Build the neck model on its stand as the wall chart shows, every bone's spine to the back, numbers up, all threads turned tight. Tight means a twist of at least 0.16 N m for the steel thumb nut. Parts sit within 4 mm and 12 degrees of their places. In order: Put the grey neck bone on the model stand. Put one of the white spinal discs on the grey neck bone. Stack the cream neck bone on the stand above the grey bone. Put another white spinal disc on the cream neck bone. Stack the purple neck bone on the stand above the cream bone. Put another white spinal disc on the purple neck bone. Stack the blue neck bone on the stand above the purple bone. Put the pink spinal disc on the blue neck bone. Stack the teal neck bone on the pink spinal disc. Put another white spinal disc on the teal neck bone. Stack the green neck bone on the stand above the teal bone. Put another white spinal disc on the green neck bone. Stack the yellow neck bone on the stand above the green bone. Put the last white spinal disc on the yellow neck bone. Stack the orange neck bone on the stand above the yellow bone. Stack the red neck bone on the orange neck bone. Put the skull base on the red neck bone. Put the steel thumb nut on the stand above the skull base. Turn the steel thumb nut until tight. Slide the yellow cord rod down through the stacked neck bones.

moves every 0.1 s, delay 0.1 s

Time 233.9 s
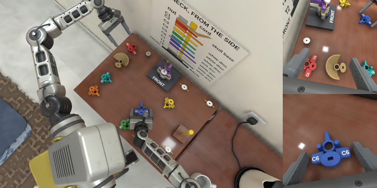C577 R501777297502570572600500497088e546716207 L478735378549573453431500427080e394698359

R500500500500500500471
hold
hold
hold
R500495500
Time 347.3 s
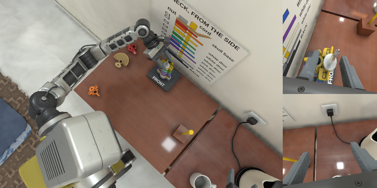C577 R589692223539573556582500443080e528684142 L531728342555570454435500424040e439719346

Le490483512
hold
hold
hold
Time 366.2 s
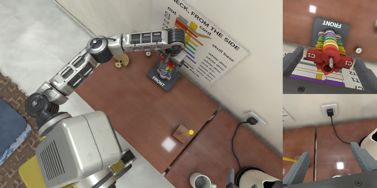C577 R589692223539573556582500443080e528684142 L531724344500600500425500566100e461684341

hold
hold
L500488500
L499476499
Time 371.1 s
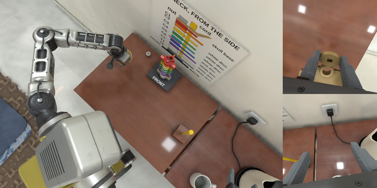C577 R589692223539573556582500443080e528684142 L475756357500600501421500561039e403697359

L531460488504502497500
L530460488505501496500
L531459490506501495500e525485501
L530459492507501494500
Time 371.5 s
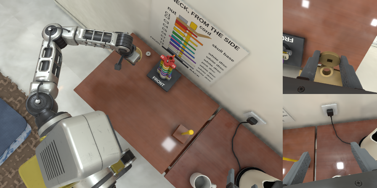C577 R589692223539573556582500443080e528684142 L487740353505600507422500563039e412694360

L529458494507501494500
L529457496506501495500
L530457497504500496500
L531459497
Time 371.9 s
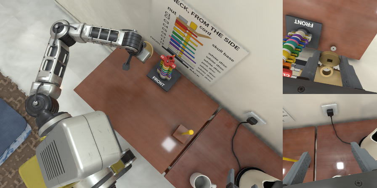C577 R589692223539573556582500443080e528684142 L500721350513598516423500564039e424686359

L534464496499500501500
L538472493497501503500
L540483490495501505500
L538494489493500506500
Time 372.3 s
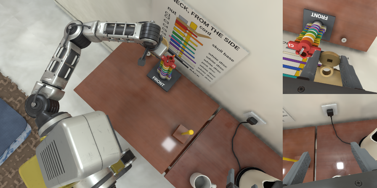C577 R589692223539573556582500443080e528684142 L516707348511599513423500564039e441678354

L531503489493500506500
L524508491494500505500
L516510494495500503500
L509511496497500502500
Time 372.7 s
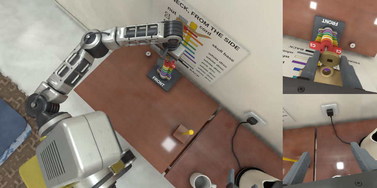C577 R589692223539573556582500443080e528684142 L528708344502600502423500564039e458675343

L503507498498500501500
hold
L500500500500500500500
hold
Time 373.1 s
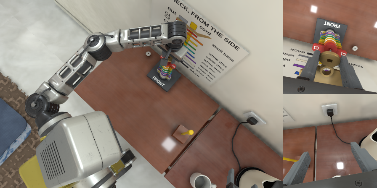C577 R589692223539573556582500443080e528684142 L530711343500600500423500564039e461677340

L500501500
L500506500e498499502
L500512500
L500514500
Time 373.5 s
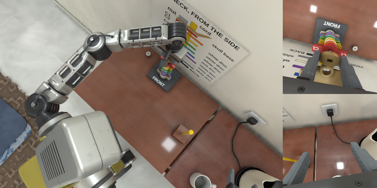C577 R589692223539573556582500443080e528684142 L530713343500600500423500564039e460677341

L500515500
L500514501
L500511501500500500515
L500506501
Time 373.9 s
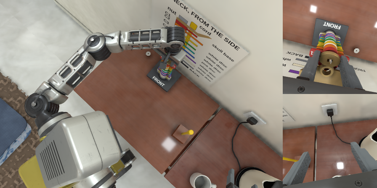C577 R589692223539573556582500443080e528684142 L530719343500600500423500564039e459680342

hold
hold
L500500499
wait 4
Le500492500
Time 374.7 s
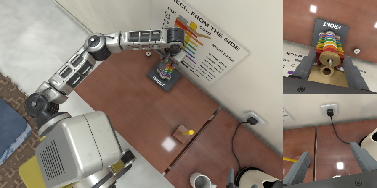C577 R589692223539573556582500443080e528684142 L530720343500600500423500564054e459680342

Le497485501
Le498483500
Le499484499
hold
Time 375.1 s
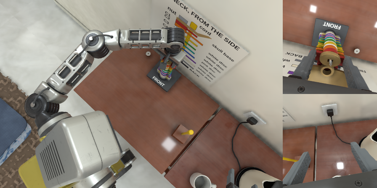C577 R589693223539573556582500443080e528684142 L530720343500600500423500564054e458674342

hold
hold
L500488500
L500475500500499500500
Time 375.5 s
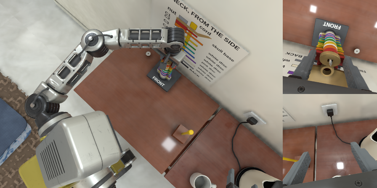C577 R589692223539573556582500443080e528684142 L530718343500600500423500564054e458673341

L499469500499497501500
L497471499498493502500
L492478499497488502500
L487485499495484503487
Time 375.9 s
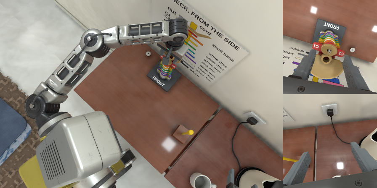C577 R589692223539573556582500443080e528684142 L529706343498600498419500558054e460668339

L483490500494482503500
L482493500494482503500e485496511
L481497499494483503500
L480499499494483502500
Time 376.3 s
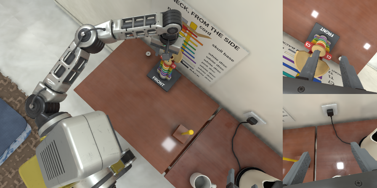C577 R589692223539573556582500443080e528684142 L521702342496599489406500535041e455666342

L480502499493483502500
L481505500493482502500
L482508501493482501500
L483510501493483500500
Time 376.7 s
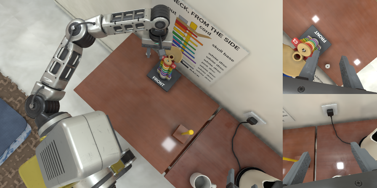C577 R589692223539573556582500443080e528684142 L512704342499597477400500505041e443670351

L484513501493483500500
L486515501493483500500
L488516501492483499500
L490518502492483498500
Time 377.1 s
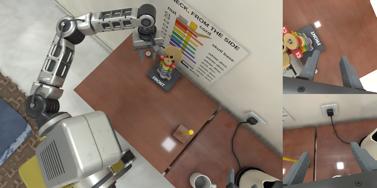C577 R589692223539573556582500443080e528684142 L506710342506595468402500482041e435674355

L491520503492483498500e473511508
L492520504492483497500
L493520506493483497500
L494522507493484496500
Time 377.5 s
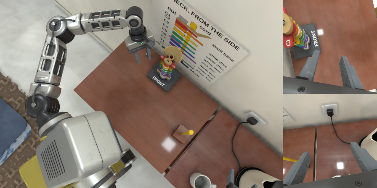C577 R589692223539573556582500443080e528684142 L503718344519590461410500457041e423680359

L496524508493484495500
L497525509493484495500
L499526511493484495500
L500527514493484494500
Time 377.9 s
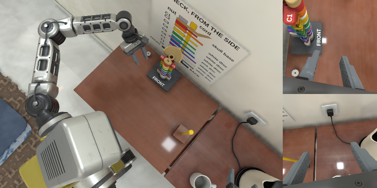C577 R589692223539573556582500443080e528684142 L501729347535584458423500437041e412686360

L502527517493484493500
L505528520493484492500
L508529524494484492500
L510530529495484492500
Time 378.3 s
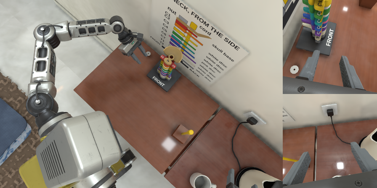C577 R589692223539573556582500443080e528684142 L502741355554575460441500420041e404693360

L513531533495485491500
L515532534495486491500
L514529532496487492500
L513526527498490493500e514517496
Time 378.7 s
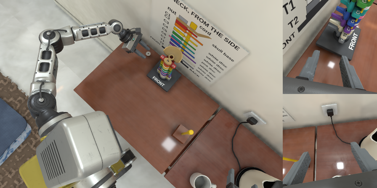C577 R589692223539573556582500443080e528684142 L509756371572563470462499408041e406704358

L510522519499492494500
L507518512499494496500
L503510506
hold
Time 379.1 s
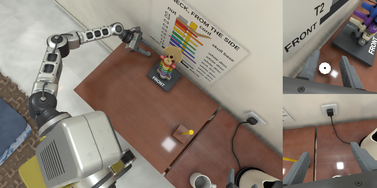C577 R589692223539573556582500443080e528684142 L512764377578558475470500405041e409709357

hold
hold
L501512500
L501524500
L500526499
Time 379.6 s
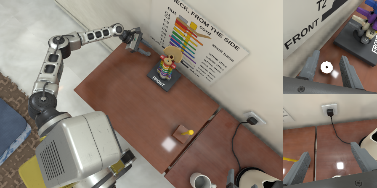C577 R589692223539573556582500443080e528684142 L512767377578558475470500405041e410710356

L500521500
L500515500
L500510500
L499505500500499500500
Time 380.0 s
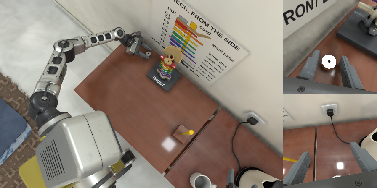C577 R589692223539573556582500443080e528684142 L512776378578558475470500405041e414716354

hold
hold
L501500500500500500471
hold
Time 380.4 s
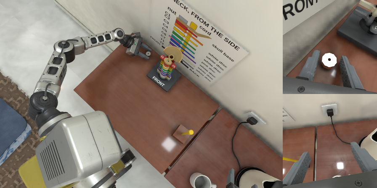C577 R589692223539573556582500443080e528684142 L512776377578558476470500404041e414716354

hold
hold
L500498500
L500492500
L500484500
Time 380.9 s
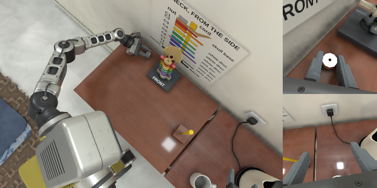C577 R589692223539573556582500443080e528684142 L512776377578558476470500404026e414716354

L498477499
L496474495500501500500
L490479483
L484488471500502500500e471485503
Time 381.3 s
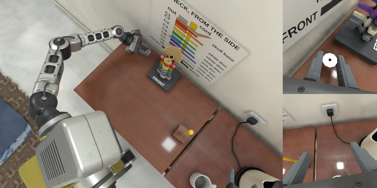C577 R589692223539573556582500443080e528684142 L511766376578558476470500405026e406710356

L481494467e471487501
L482497468e473490499
L484500472e480492499
L487502478
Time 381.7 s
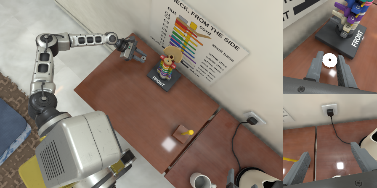C577 R589693223539573556582500443080e528684142 L503764362578558475469500405026e395705356

L492505486
L496509492
hold
L500501500
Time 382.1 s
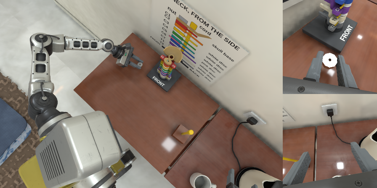C577 R589692223539573556582500443080e528684142 L500766356578558474469500405026e393705356

L500500500
hold
L500501500
L500507500
L500513500
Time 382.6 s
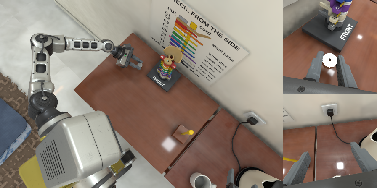C577 R589692223539573556582500443080e528684142 L500767356578558474468500405026e393706355

L499518500
L499519500
L500515500
L500511500500500500514
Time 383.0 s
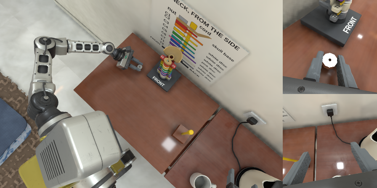C577 R589692223539573556582500443080e528684142 L500774356578558474468500405026e394709354

hold
L500501500
hold
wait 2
L500489500
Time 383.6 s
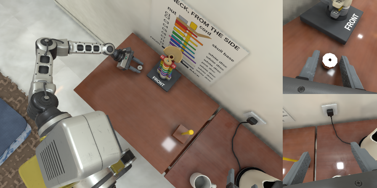C577 R589692223539573556582500443080e528684142 L500776356578558474468500405040e395711354

L500477500
L500472500501501502500
L499475499501504504500
L499483499503507507500
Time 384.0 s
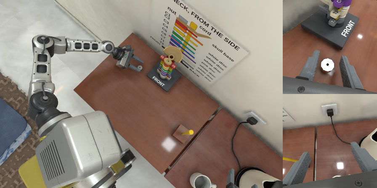C577 R589692223539573556582500443080e528684142 L500768356577559474468500405040e394706355

L498492499505510511500
L498495499505512512500
L498495499506512512500
L498496499507511512500e518488505
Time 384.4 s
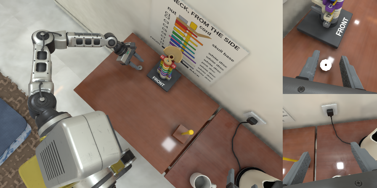C577 R589692223539573556582500443080e528684142 L499763356564570468455500411040e397701357

L499497499507511512500
L499497500508511511500
L500498499508512511500
L501499499509512511500
